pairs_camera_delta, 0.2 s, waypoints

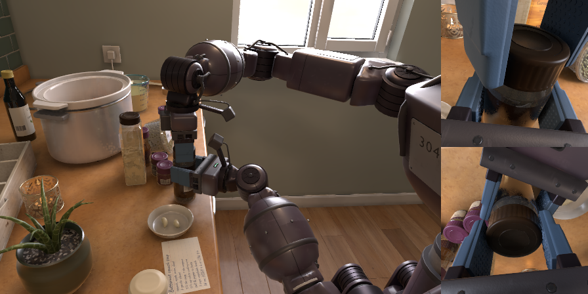R -86 7 702, -4 88 48, 19 48 -86, 51. L -91 51 728, -93 -17 31, 36 -43 83, 52. Camera 484, 4 -88 -48

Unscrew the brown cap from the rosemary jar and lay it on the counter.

R: position x=+1 y=-1 z=+1 rotation rx=+0.9 ry=-24.7 rz=-14.1 grip=-10 | L: position x=-3 y=+1 z=-1 rotation rx=+0.3 ry=+3.7 rz=+1.7 grip=-9
